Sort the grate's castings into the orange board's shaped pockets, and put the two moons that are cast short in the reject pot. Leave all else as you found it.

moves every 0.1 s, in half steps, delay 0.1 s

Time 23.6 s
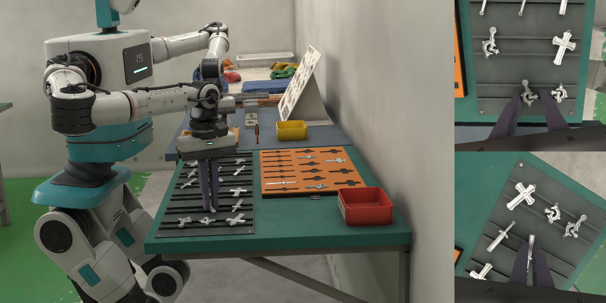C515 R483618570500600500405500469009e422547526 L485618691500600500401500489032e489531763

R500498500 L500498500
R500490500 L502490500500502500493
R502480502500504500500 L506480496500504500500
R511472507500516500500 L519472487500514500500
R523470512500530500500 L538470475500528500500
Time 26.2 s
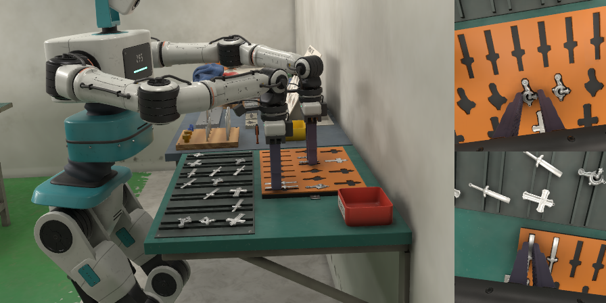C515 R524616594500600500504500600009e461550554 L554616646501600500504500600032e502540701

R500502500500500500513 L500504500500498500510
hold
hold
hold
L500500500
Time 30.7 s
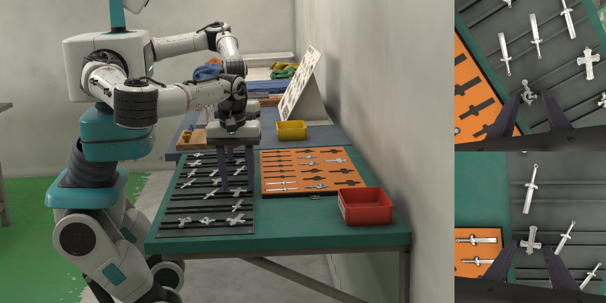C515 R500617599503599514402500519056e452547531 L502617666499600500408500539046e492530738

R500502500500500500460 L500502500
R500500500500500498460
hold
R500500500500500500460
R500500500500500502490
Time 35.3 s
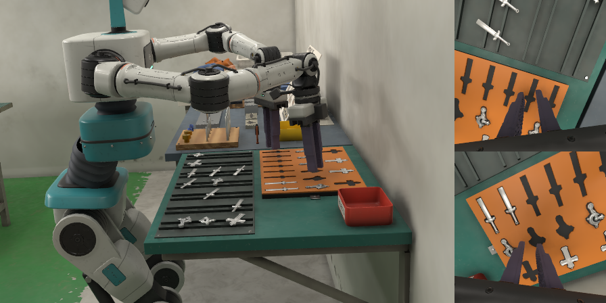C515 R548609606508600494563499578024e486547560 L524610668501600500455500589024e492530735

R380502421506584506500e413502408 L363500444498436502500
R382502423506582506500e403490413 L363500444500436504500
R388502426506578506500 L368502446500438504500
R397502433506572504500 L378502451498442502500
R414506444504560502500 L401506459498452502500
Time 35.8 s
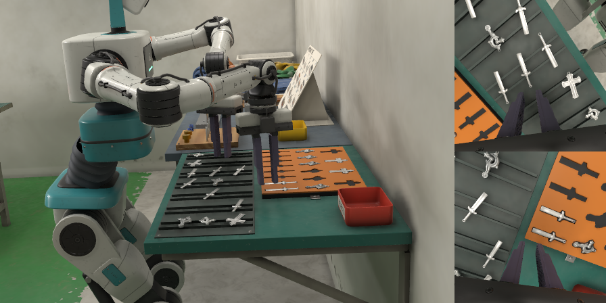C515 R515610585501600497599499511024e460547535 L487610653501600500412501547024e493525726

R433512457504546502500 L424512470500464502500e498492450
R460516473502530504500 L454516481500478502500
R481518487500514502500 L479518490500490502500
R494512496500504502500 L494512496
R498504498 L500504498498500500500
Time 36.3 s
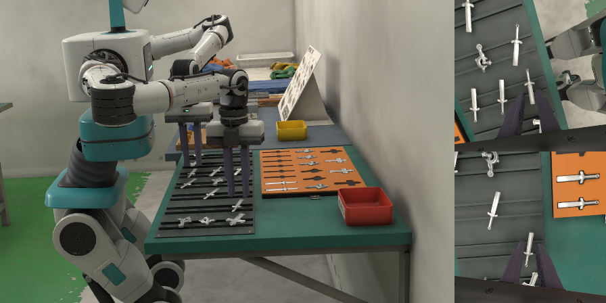C515 R500613575500600500596499473024e442544527 L469613646500600501402500520024e492524714

L500500500
hold
R500502500 L500500500
R500510500500500498500 L500508500500498500500
R500518500 L500516500
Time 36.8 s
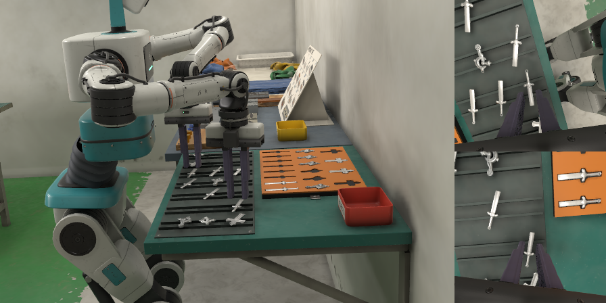C515 R500614574499600500596500473024e442544527 L469614646500600500402500520024e492524714

R500518500 L500518498
R500514502 L500514498
R500508502 L500508500
R502504500500500500476 L500504500500500500476
L500502500
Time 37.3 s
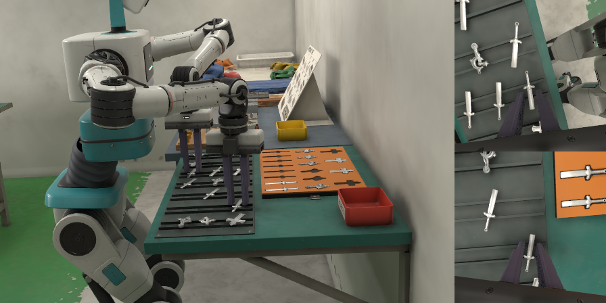C515 R500618575500600500596500473024e442545527 L469617646500600500402500519024e492527713

hold
hold
hold
hold
L500498500
R500490500 L500490500
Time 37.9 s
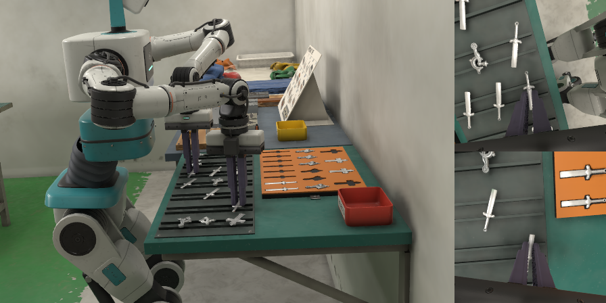C515 R500618575500600500596500473009e442545527 L469618646500600500402500519008e492527713

R500480504500496500500 L504480504500496500500
R507472514500486500500 L517472513502486500500
R514470525500472500500 L534470522500474500500
R523474540500454500500 L553476532500456502500
R530482554500440500500 L569482543500442502500
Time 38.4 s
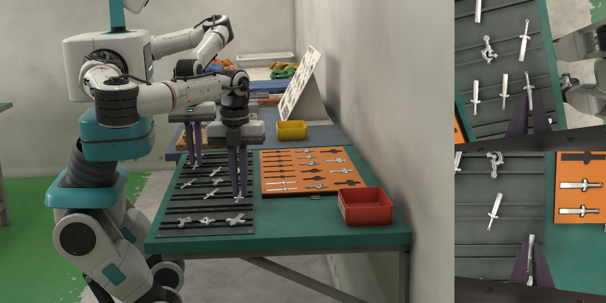C515 R501612577501600500599499484009e444545528 L472612648500600500400500508008e492523718

R535492562500430500500 L582492552500432500500
R537498565500424500500 L589498558502428498500
R539500569500420500500e571504543 L591500559502424500500
R541500571500418500500e568506545 L593500559502422500500
R541500571502418498500e564510551 L595500559500424498500
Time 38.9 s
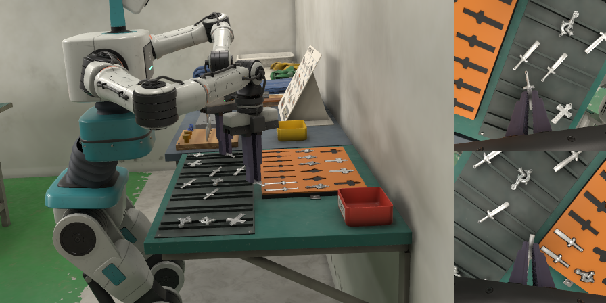C515 R511610595500600500586500550009e463548537 L495610663499600500416499445008e491523735

R537502569502420498500e558504552 L592500557500424498500e491496535
R537500567500424498500 L588500556500428498500
R535502562500428498500 L582502552502434498500
R528514550500440500500 L565514543502444500500
R523524538500456500500 L551526532502456498500
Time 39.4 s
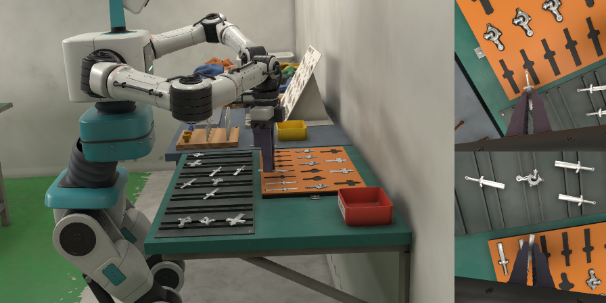C515 R522610614500600500528500596009e479549552 L520610678499600500473500404008e489523744

R514526525502472498500 L532526520500474498500
R505522512502486498500 L515520509500488498500
R502512502 L504512502
hold
hold
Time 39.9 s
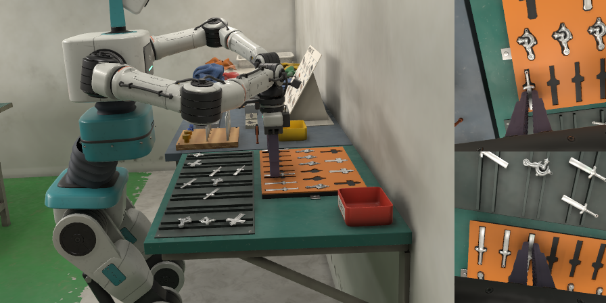C515 R525616620500600501504499600009e483552557 L528615683500600500496500400008e490527744

hold
R500502500
R500506500498498500500
R500506500
R500504500500500500513
hold
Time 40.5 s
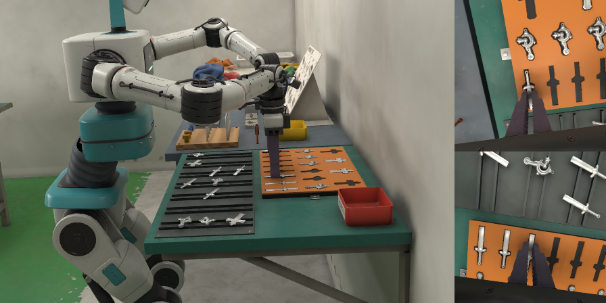C515 R525617620500600500504500600009e483552557 L528616683500600500496500400008e490527744

hold
hold
R500498500
R500490500
R496480500500496500525
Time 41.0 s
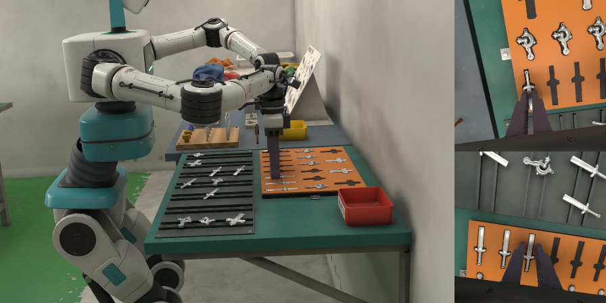C515 R525617620500600500504500600022e483552557 L528616683500600500496500400008e490527744

R480474499500480500500
R462470501500464500500
R444478502500446500500
R430488505500432500500e484486477
R420496504500424502500
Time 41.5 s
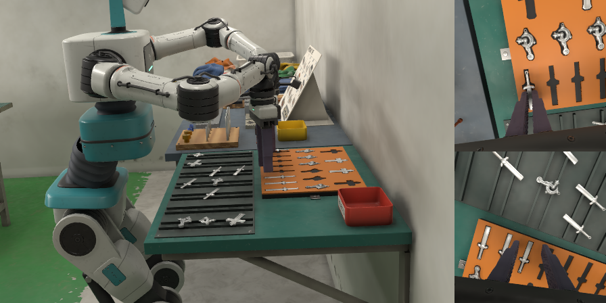C515 R517610620501600500477500597047e481550554 L528616683500600500496500400008e490527744

R416500504498422502500
R418500504498422502500
R422502504500424502500
R430506503500434502500
R442512502500446502500
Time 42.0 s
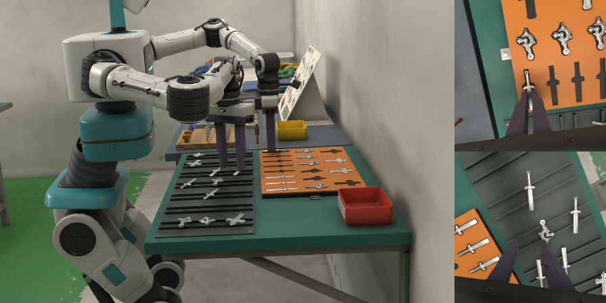C515 R495610621501600500417501556047e476549549 L528616683500600500496500400008e490527744

R464516501500464502500
R482516501500484500500
R494512500500494500500
R498504500
hold
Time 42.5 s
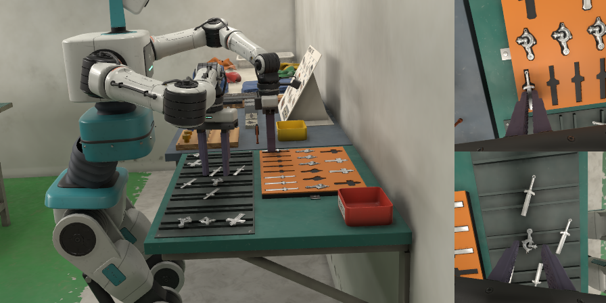C515 R486613622501600500404501529047e475551547 L528616683500600500496500400008e490527744

hold
R500508500500502500500
R500518500
R500520500500502500500
R500514500
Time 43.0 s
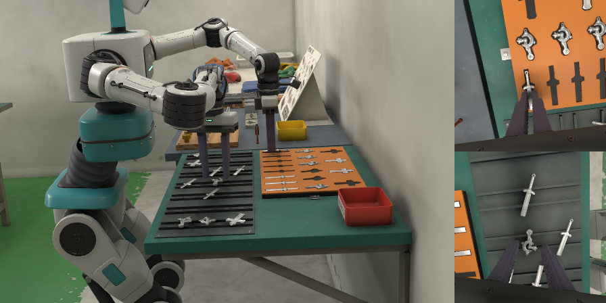C515 R486616622500600500404500530047e474552547 L528616683500600500496500400008e490527744

R500508500
R500506500500500500481
hold
hold
hold
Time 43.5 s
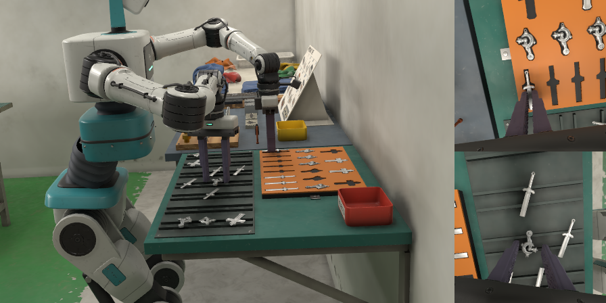C515 R486618622500600500405500530047e474553547 L528616683500600500496500400008e490527744

hold
hold
R500498500500500500492
R502490500500502500500
R508480501500506500500
R534472503500518500500
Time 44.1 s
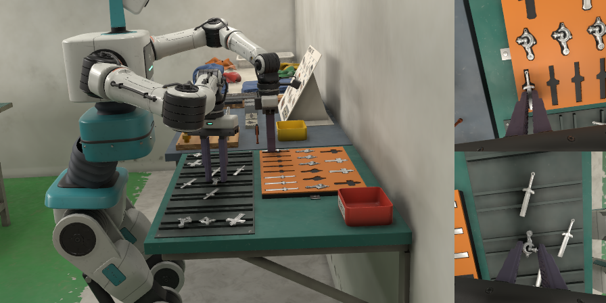C515 R486617622500600500405500531032e474553547 L528616683500600500496500400008e490527744

R565470507500536500500e522478520
R597476513500554500500
R621484515500568500500
R636492516500576500500
R642496518500578498500
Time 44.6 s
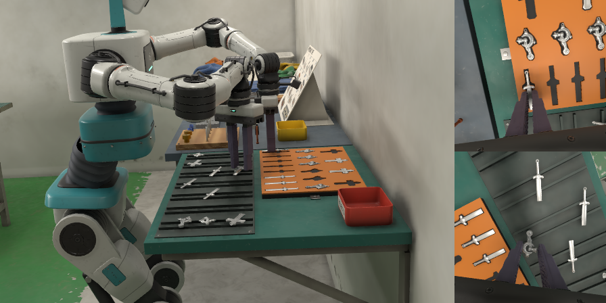C515 R507610624499600500425499566032e481549554 L528616683500600500496500400008e490527744

R642498518500578496500
R638502516500578496500
R621516515498568496500e536492580
R599528513498556496500
R567526507500536494500
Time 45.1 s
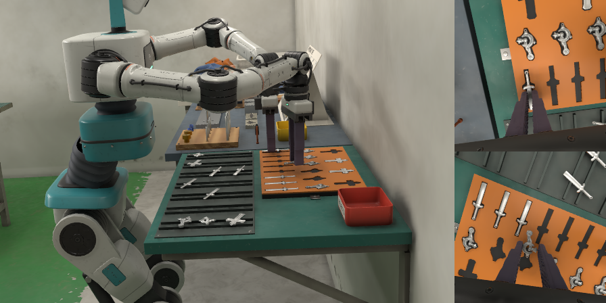C515 R544611628498600500488500599032e493548575 L528616683500600500496500400008e490527744

R532522502500516496500
R512514499500506498500
R504506500500502498500
hold
hold
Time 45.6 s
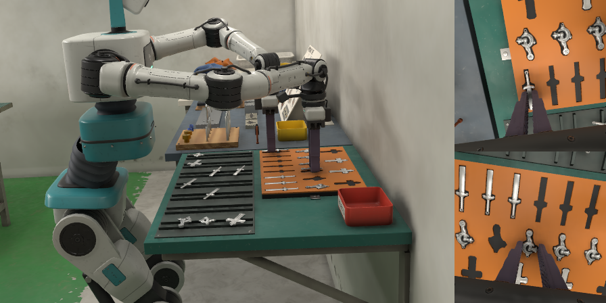C515 R553616629500600500506500600032e495550582 L528616683500600500496500400008e490527744

R500504500 L502502502
R500506502 L502506502
L502506500
R500502502500500500510 L500502500500500500513
R500502500 L500500500
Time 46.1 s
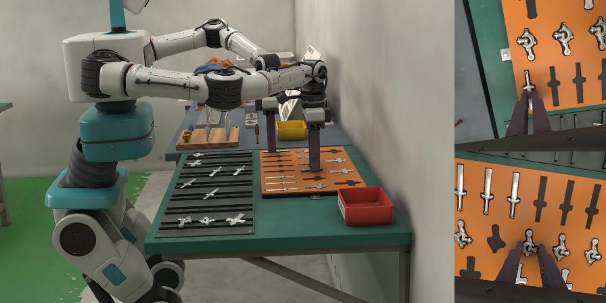C515 R553616629500600500506500600032e495550582 L528616683500600500496500400008e490527744

hold
hold
hold
hold
R500498500
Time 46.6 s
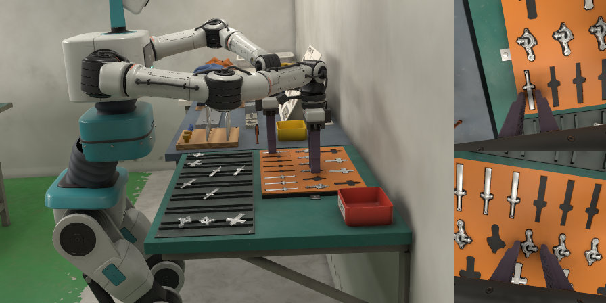C515 R553617629500600500506500600042e495550582 L528616683500600500496500400021e490527744

R498490498 L500490498
R496480496500502500504 L498480498500504500503
R485472483500508500500 L493472490500514500500
R469470464500516498500 L489470481500524500500
R452478441500528498500 L480478467500538500500
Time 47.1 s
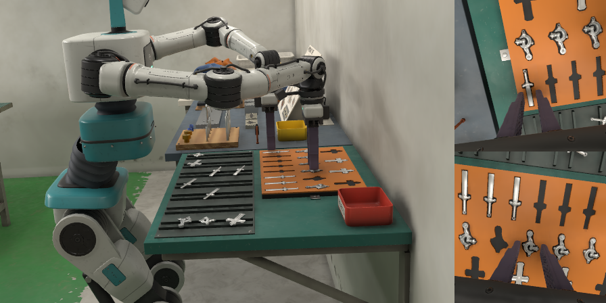C515 R552613628500600500508500600046e494549579 L528613682500600500491500400024e489526744

R434490423500538498500 L473488458500552500500
R421498408500544496500 L470496450500562500500
R410500398500548496500e421500387 L466500442500568502500
R404500391498552498500e408488391 L462502441500574502500
R401502387498554498500 L463500439500576500500e507500457
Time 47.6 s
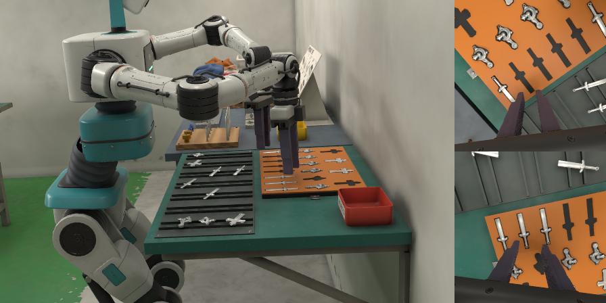C515 R533609606505600499543499590046e479549552 L520609670500600500443500418024e491525737

R399502385498554498500 L461500439500576500500e507500453
R399502385496554498500 L461498439500576500500e505502458
R399502387496554500500 L464500441498576500500
R404500391496554500500 L466500442498574500500
R410500396496550500500 L466500444500568500500
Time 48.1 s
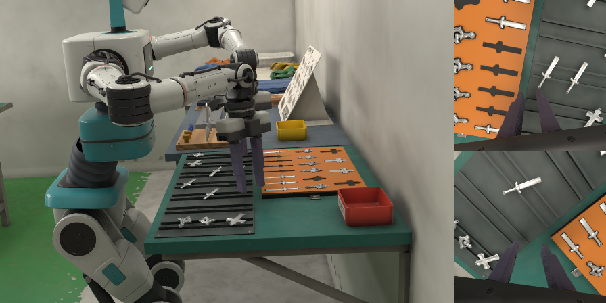C515 R505610575507599493582498557046e445544528 L509609653500600500402500479024e493526725

R417502404494544500500 L468500448500562500500
R430506423496536500500 L475506460500550500500
R450512444496528502500 L482512469500538500500
R469516466498516502500 L489518481498524500500
R487518483498508500500 L495518492498510500500
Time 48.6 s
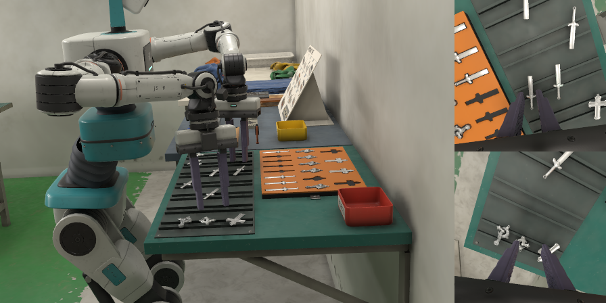C515 R484611551504599487598499521046e416536524 L501611641500600501405500532024e493529713

R494512494 L498510498500504500500
hold
hold
hold
R500508500 L500510500
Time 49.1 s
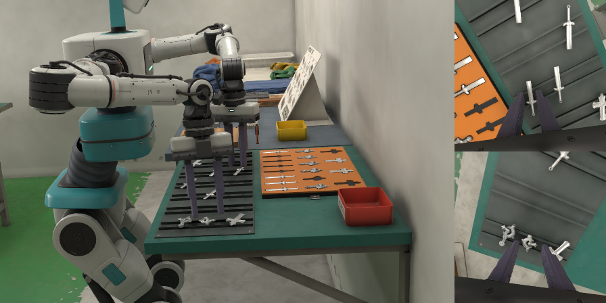C515 R482614549503599486598499518046e414535524 L501613639500600500407500537024e493530712

R500516498500502502500 L500520500
R500516498 L500520500
R500514500 L502516500
L500510500
R500504500500500500481 L500504500500500500476
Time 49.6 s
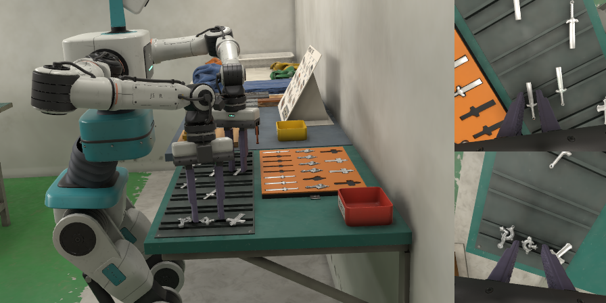C515 R482617549502599486599500517046e415536524 L501617639500600500407500537024e493532712

hold
hold
hold
hold
hold
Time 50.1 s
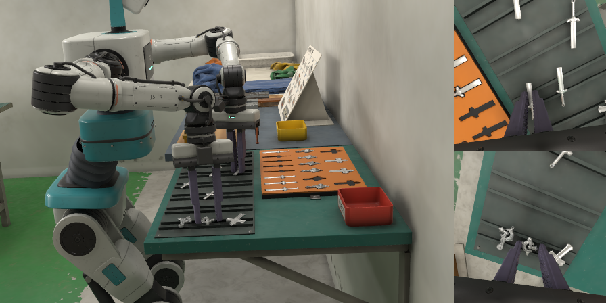C515 R482617549502599486599500517032e416536524 L501618639500600500407500537009e493533712

R500498500
R500490500500500500493 L500490500
R504480500 L502480500500502500500
R522472498500498500504 L506472502500510500500
R546468499498496500500 L514470503500520500500
